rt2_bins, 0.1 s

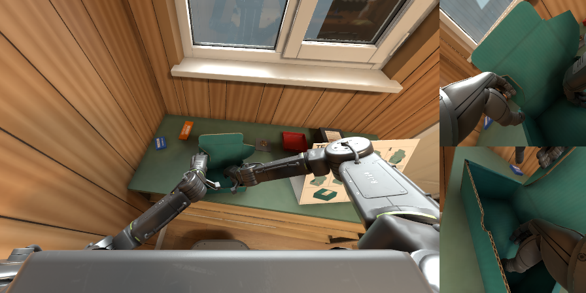R 430 -51 16, -5 -3 -100, 78 62 -6, 39, tips 12 14 104, 18 65 105, 3 66 105, -10 65 102, -23 67 92. L 450 67 130, 35 -1 -93, -93 4 -35, 38, tips 12 -13 104, 17 -62 105, 4 -65 105, -11 -66 102, -23 -67 91. Base. Head 0 54. Camera 122 0 720, 59 0 -81, 0 -100 0

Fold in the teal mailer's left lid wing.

0 128 128 128 128 128 128 115 128 128 128 128 128 128 128 128 128 128 128 128 128 128 128 135 127 127 128 127 128 132 128 128 128 129 128 129 128 128 128 128 128 128 128 128 128 128 128 128 128 128
